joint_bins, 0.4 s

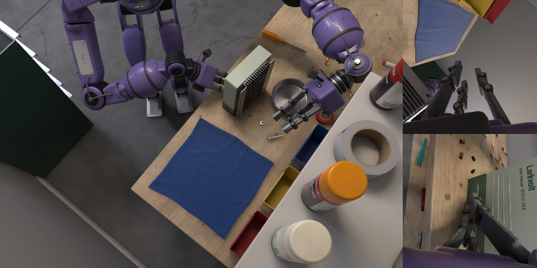R joints 76 19 -57 117 -143 64 -38, 405 311 937, 17 80 -58, 63 37 69, 0. L joints 81 96 -48 61 -19 78 -115, 660 420 1166, 40 -82 -40, 84 15 52, 26. Torso joints 407. Camera 991 151 2139, -32 1 -95, 13 99 -3

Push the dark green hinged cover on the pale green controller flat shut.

129 128 129 129 128 129 128 1 171 135 67 129 148 125 116 53 126
